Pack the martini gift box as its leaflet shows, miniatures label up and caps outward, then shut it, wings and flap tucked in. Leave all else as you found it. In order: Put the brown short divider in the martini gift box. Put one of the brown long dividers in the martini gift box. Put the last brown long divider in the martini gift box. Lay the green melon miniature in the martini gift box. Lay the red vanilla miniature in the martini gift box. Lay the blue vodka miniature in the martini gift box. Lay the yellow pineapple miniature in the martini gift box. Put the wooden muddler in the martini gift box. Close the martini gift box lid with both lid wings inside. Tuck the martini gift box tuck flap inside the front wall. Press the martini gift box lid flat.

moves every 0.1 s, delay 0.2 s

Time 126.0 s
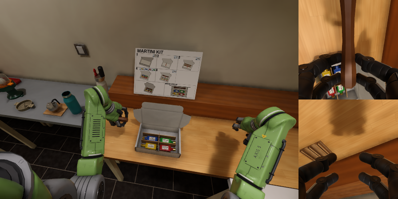C546 R619641332528587541421497561034t518475647i518525646m482525646r482475646e563621249 L465645348522594527522468592014t519515646i518485646m482484646r482518646e453617260

L557507493505497492500
L557507493505497492500
L557507493505497492500
L557506494505497492500
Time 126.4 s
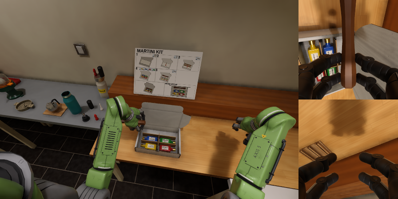C546 R619641331528587541421497561034t518475647i518525646m482525646r482475646e563621248 L489648345529589535514460591014t519515646i518485646m482484646r482518646e456624254

L557508495505497492500
L556511498506497491500
L550515501505497492500
L533517505504498494500
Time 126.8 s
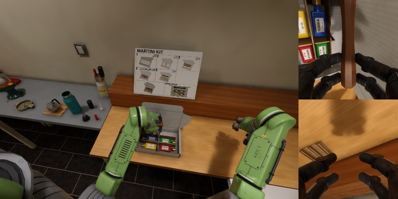C546 R619641332528587541421497561034t518475647i518525646m482525646r482475646e563621248 L514651344535583542505453588014t519515646i518484646m482484646r482518646e458629254

L516516508
L504510506501500498500i500537477m500539478
hold
hold
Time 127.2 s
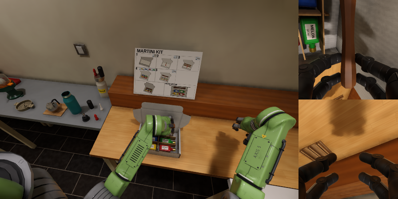C546 R619641331528587541421497561034t518475647i518525646m482525646r482475646e563621248 L528658346540578548499448586014t519515646i518484646m482484646r482518646e461632256

L499500498
hold
hold
L500505500501500500500
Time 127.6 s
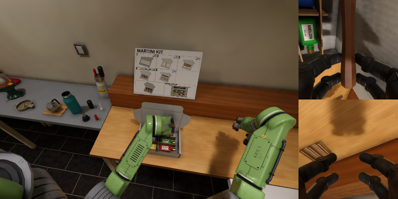C546 R619641331528587541421497561034t518475647i518525646m482525646r482475646e563621248 L529659347541578548498448586014t519515646i518484646m482484646r482518646e461633256

L499512501501500501500
L499521502501501503500
L499526502501501503500
L499526501501501502500
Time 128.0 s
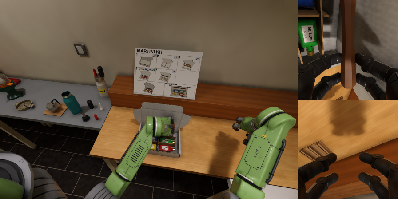C546 R619641331528587541421497561034t518475647i518525646m482525646r482475646e563621248 L529662347540578548499448585014t519515646i518484646m482484646r482518646e461633256

L499520500
L499514499
L498509498
L498504499
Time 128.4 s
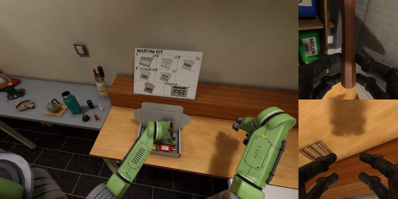C546 R619641331528587541421497561034t518475647i518525646m482525646r482475646e563621248 L529671348538579549502447585014t519515646i518484646m482484646r482518646e461636255

L499501499
hold
hold
hold
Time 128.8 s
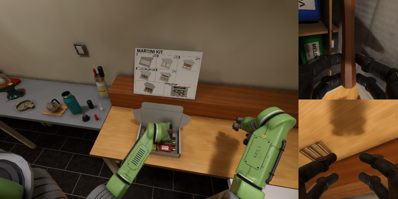C546 R619641331528587541421497561034t518475647i518525646m482525646r482475646e563621248 L529675348538578549501447585014t519515646i518484646m482484646r482518646e461636255

hold
hold
L498499500
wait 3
R496499500499497499500t500505500i500495500m500495500r500504500 L500498499t500486494i500521490m500521491r500479491
R492499502498493498500 Lt500499500i500501500m500501500r500499500
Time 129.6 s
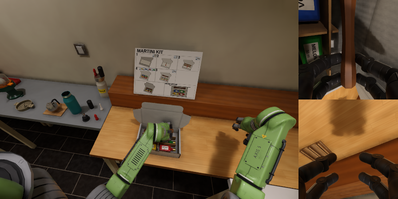C546 R619641331528587541421497561034t518475647i518525646m482525646r482475646e563621248 L528675348538578549501447585014t519515646i518484646m482484646r482518646e460636255

R487498504495488497500t500505500r500504500 L499498499t500501500i500499500m500499500r500501500
R483497505493485497500t500504500i500496500m500496500r500504500 L499498499t500502500i500499500m500499500r500501500
R481497506493483497500t500504499i500495499m500495499r500504499 L499497499t500502499i500499499m500499499r500501499
R481497506493482496500t500501500i500498500m500498500r500501500 L499496498t500502500i500499500m500498500r500502500
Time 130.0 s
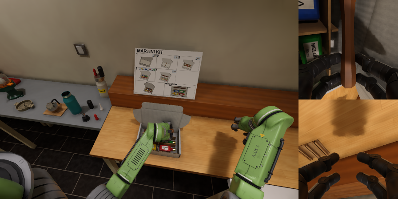C546 R617641332527587541417500556026t518479647i518521646m482521646r482478646e563620249 L529674348538578549501447585017t519516646i518483647m482482647r482519647e461636255

R481497506493482496500t500503499i500497499m500497499r500503499 L497489493t500506500i500493500m500493500r500507500
R481497506494482497500t500499501i500501501m500501501r500500501 L494478487t500506500i500493500
R480497506494481497500 L488465483497499502500t500505500i500495500m500496500r500503500
R480496506494481497500 L481456480494499503500e499492499
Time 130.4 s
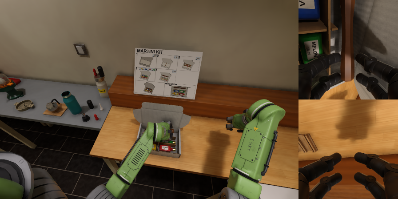C546 R609640335522590537406510532019t518482646i518518646m482517646r482481646e562617251 L528673348538578549501447585022t519519646i518481647m482480647r482521646e460636254

R480497506494481498500e500495509 L473453482493499504500e499490501
R481497506495481498500e500497509 L466456485493500504500e500492502
R481498507495481498500 L461460488493500504500
R481498507495481498500 L459461489492499505500
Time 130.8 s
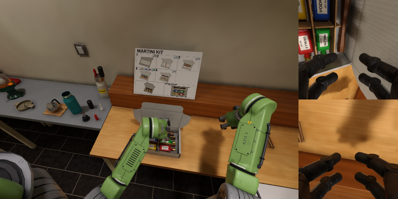C546 R600640338515593534401516501021t518482647i518518647m482518647r482481647e562614254 L521656340535582545502452588033t519524646i518475647m482475647r482526646e459633253

R481497506496481498500 L458461490492499505500
R481497505496481498500e499498509 L457462491493499504500
R481497506496481498500 L454468499493499505500
R481497506497481498500 L453477511493499505500
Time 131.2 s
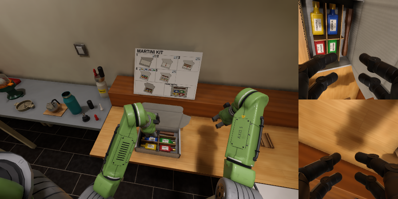C546 R592639341509595530406518473021t518482647i518519647m482518647r482481647e561612257 L504640335530588536504461592033t519524646i518475647m482475647r482526646e458627254

R481498506497481499500e499498503 L456491526492499505500e500483530
R481497507497481499500 L460501537493499505500
R481498508496480499500 L463508543493499505500
R481498507497480499500 L464510544494499504500
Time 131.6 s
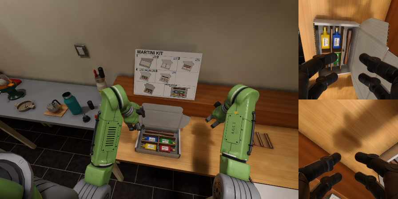C546 R584639344504596528418519446021t518482647i518519647m482518647r482481647e561612261 L485631339525593528505470595033t519524646i518475647m482475647r482526646e457618260

R481498505498481500500 L466511544495499504500
R482497505499481500500 L472511541495499504500
R482497506499480500500 L489509529496499504500
R481499506499480500500 L506507516498499503500
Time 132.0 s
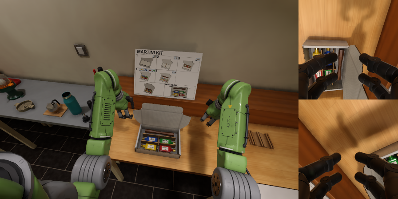C546 R576639347498597523437517424021t518482647i518519647m482518647r482481647e560608263 L470636357520596518505481598033t519524646i518475647m482475647r482526646e455611277

R482501506499481500500 L510503506
R484501506499482500500
R487501504499485500500
R491500503500490500500 L499500499
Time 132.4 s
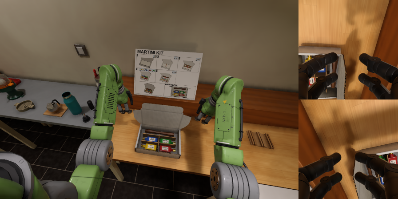C546 R568639350492598520461515409021t518482647i518519647m482518647r482481647e559606266 L469639365516598513505486599033t519524646i518475647m482475647r482526646e456609286

R495500501
hold
R500500499
hold
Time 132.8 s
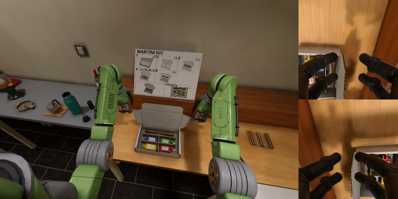C546 R564639352489598517476514404021t518482647i518519647m482518647r482481647e558604269 L469639366516598514505485599033t519524646i518475647m482475647r482526646e456609286

hold
R500499498500499500500
L500499498
hold
hold
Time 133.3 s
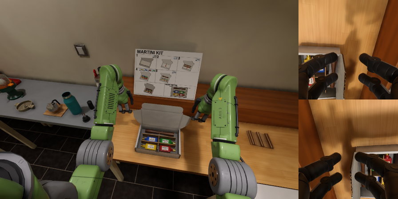C546 R564639352489598517476515404021t518482647i518519647m482518647r482481647e558604269 L469639366516598514505485599033t519524646i518475647m482475647r482526646e456609286

L501500499
hold
hold
R493503500500501500500 L507502497500499500500t500496500i500505500m500505500r500495500
R484507501500503500500 L515506496500498500500
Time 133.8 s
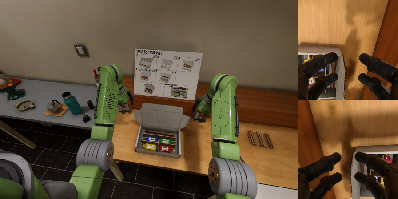C546 R564639352489598517477514404021t518482647i518519647m482518647r482481647e558604269 L470639365516598514505485599033t519524646i518475647m482475647r482526646e456609286

R475511503500504500500 L525510494500496500500t500496500i500505500m500505500
R470512504501506500500 L531512494500494500500t500499500i500501500m500501500
R473509503501512500500 L528510494500488500500t500495498i500509497m500509497r500492497
R480504502500517501500 L520505496501483500500t500499500i500502500m500502500r500498500
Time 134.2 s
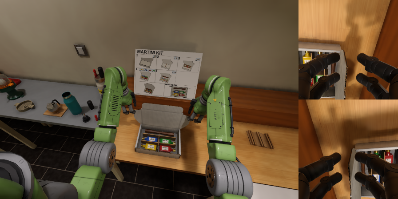C546 R558642353490598517473514405021t518482647i518519647m482518647r482481647e556606269 L476642365515598514502486599025t519521646i518479647m482480647r482521646e458611285

R484502501500519501500 L515502496500481500500t500497499i500506498m500506498r500495498
R487501500500519500500 L512501496500481500500t500492497i500512495m500513495r500488496
R492500498501520500500 L508500496500480499500t500501500i500501500m500501500r500500501
R495499496501520500500 L504500495500480499500t500497499i500504499m500506498r500496499
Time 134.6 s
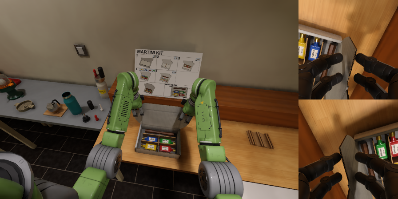C546 R548645354493598519453514413021t518482647i518519647m482518647r482481647e551610269 L485645363511598517480485597018t519518646i518484646m482484646r482517645e462616284

R497500494500520500500t500501499 L502499494500480500500t500494498i500504499m500508497r500496498
R497500494500519500500 L502500494500480500500m500508497r500494498
R497500495500519500500t500504498m500499499 L503500494500480500500
R495500496499520500500t500507498m500498499 L504499495500480500500t500494498i500501500m500507498r500500501
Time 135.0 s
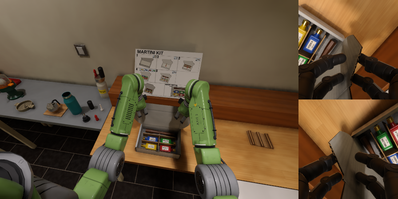C546 R546645353500598521430515430024t518478648i518519647m482519647r482481647e549612268 L487645362506598520453485587013t518519646i518490644m482486645r482511644e465618282

R493500496499520501500t501508498 L506499495500480500500t500496499i500497501m500505498r500501500
R492500497500520501500t501508497i500495498m500494498r500504498 L507499495500480499500t500498500i500495503m500502500r500501501
R490499497500519500500t501511497i500490497m500489497r500510497 L509500494500481499500t500499500i500494502m500500501r500501500
R488499498500518500500t500513495i500486495m500485495r500513495 L510500494500482500500t500499500i500495502m500499501r500499500
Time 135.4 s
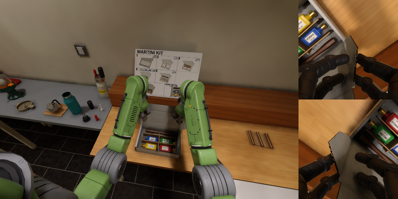C546 R545645352506598520413515452026t518476648i518519647m482520647r482481647e548613268 L488645360500598521431485571008t518518645i518494642m482487645r482512644e466619282

R489499498500515500500t500514495r500511496 L510500494499484500500t500499500i500496501m500499501r500498499
R490499499500512501500t500511496i500495498m500489496r500511496 L509501495499488499500t500497499i500498500r500494498
R493498499501508501500t500507498i500500501m500492497r500511497 L507501496500493499500t500494498i500502499m500501500r500488496
R495497500501503501500t500503499i500504502m500495498r500509498 L504500497500498499500t500491497i500505498m500502499r500484495
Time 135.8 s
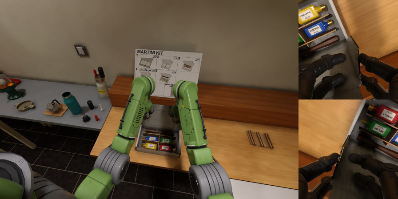C546 R542646351511598518405515473012t518480647i518508643m482516646r482483646e545613269 L491645359495598521417484553018t518522647i518488645m482486646r482521647e469618282

R500497500501496502500t500502500i500505502m500497499r500508498 L500499499500505499500t500489497i500508498m500504499r500480494
R504497500501490502500t500501500i500506502m500499500r500507499 L496499500499511499500t500489496i500507497m500505498r500478493
R508497500501486501500i500505502r500505499 L493499501499516499500t500492497i500505498
R510498500501483501500t499500500i500504502m500500499 L491499502500518500500t500494498i500501501m500509497r500487497
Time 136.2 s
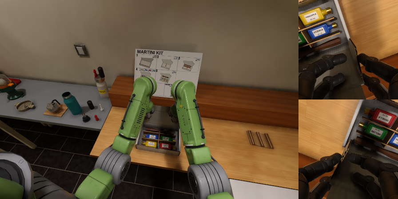C546 R541646351512598517404516476009t518483646i518508644m482514646r482481647e545613269 L491645358494598521414484549013t518520647i518491643m482486646r482523647e469619282

R510498500501482501500i500503501r500502500 L491498503500519500500t500498500i500496503m500507498r500494499
R508497500500482500500m500500499r500499500 L493497503500519500500t500500501i500494503m500505499r500500501
R505494500500481500500t501500500i500502500m500501500 L493493503501519500500t500502501i500494502m500503499r500502501
R504491501500481500500i500501500m500500501r500501500 L492489503501519500500m500501500r500503501
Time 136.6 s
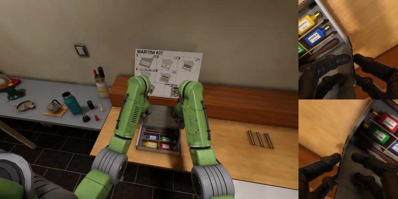C546 R545645351506598520412515454015t518482646i518513646m482515646r482485646e547613268 L488645359500598520429486569004t518514645i518494643m482486646r482512645e466619281

R503486501500481500500i500503500m500501501r500499500 L490483502500519500500t500500501m500501500r500501500
R502481502501481499500m500501501 L489479502500519500500t500503501i500493502m500494501r500505501
R500481502502482498500i500503500m500502500r500498500 L487483503500519500500r500504501
R498483501502483497500m500502500 L485490504500519500500t500502500
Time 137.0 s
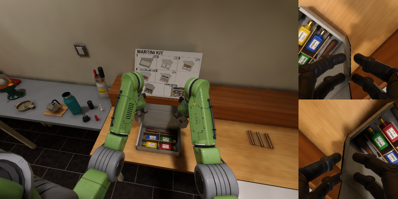C546 R546642352500598520428514432017t519482646i518515646m482516646r482484646e549611268 L485641361506598520452485586011t518516646i518489645m482488646r482514646e464615283

R496486501504483494500 L484495504500519500500
R494489501505483493500 L484498505500519500500i500499500
R494490500506484492500 L483499505500519500500
R494491500506484492500 L484499504501519500500
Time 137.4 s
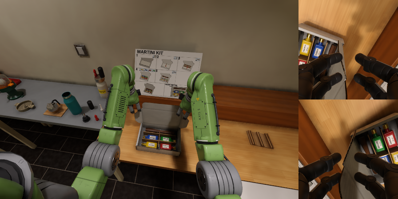C546 R546635353499597523446518418019t519482646i518518646m482517646r482482646e549607269 L480636363511598518474486595019t518518647i518483647m482483646r482517646e460610285

R494491501506484492500 L486499503502518501500
R493491501506485492500 L488499503504518503500
R486493501506489494500 L492501503507516505500e498500496
R480495501506493496500 L496503503510515506500e500505490
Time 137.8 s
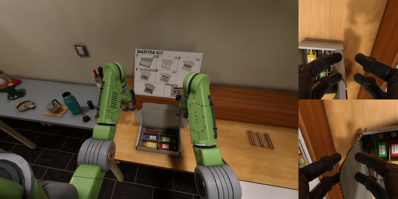C546 R543631355504595532473532409020t519482646i518518646m482518646r482482646e548607266 L473636365515598514505485599019t518518646i518482647m482482646r482518646e457607286

R480498501505497498500 L499504502512514506500
R484499501503499499500 L499503501512512506500
R491499500 L500502500508507504500
R497500499501500500500
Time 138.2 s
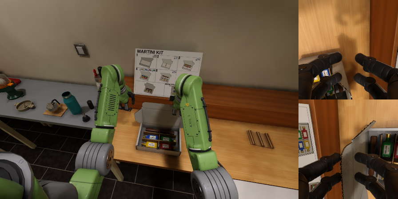C546 R536628356506591540487541410020t519482646i518518646m482518646r482482646e545608264 L470636367512596524529474592019t518518646i518482647m482482646r482518646e457609283

R501500499
hold
hold
hold
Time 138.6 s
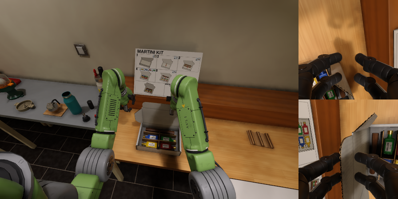C546 R534628356506591542487542410020t519482646i518518646m482518646r482482646e544609264 L470637368510595530536469588019t518518646i518482647m482482646r482518646e457611280

R501499498
R502499497
L500499499
hold
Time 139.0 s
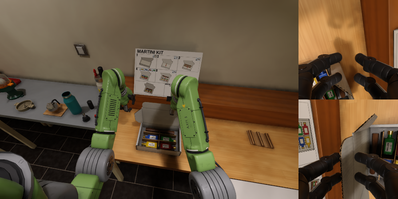C546 R534628356506591542487542410020t519482646i518518646m482518646r482482646e544609264 L470637368510595530535469588019t518518646i518482647m482482646r482518646e457611280

hold
R500500499t500502500i500499500m500498500r500502500
Rt500504500i500496500m500496500r500504500
Rt500504500m500496500r500504500
Rt500505500i500496500m500496500r500505500
Rt500505500i500496500m500496500r500505500
